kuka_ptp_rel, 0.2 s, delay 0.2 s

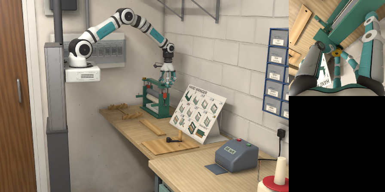R joints -18 52 76 0 52 19, 681 202 1093, 1 0 -100, 100 -2 1, 23, tips 0 -18 144, 99 -32 140, 11 16 145, -11 18 145, -100 -32 140. Torso joints 906. Base. Camera -77 -2045 1598, 24 94 -25, 97 -25 1

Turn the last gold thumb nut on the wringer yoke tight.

PTP_REL {A1 -0.07, A2 0.21, A3 -0.24, A4 -0.23, A5 0.14, A6 0.86}
GRIP(24.1)
SET_thumb({thumb_x 0.0, thumb_y -7.1, thumb_z 3.1})
SET_index({index_x 0.8, index_y -1.0, index_z 0.2})
SET_middle({middle_x 4.2, middle_y 6.1, middle_z 3.1})
SET_ring({ring_x -4.0, ring_y 6.1, ring_z 3.1})
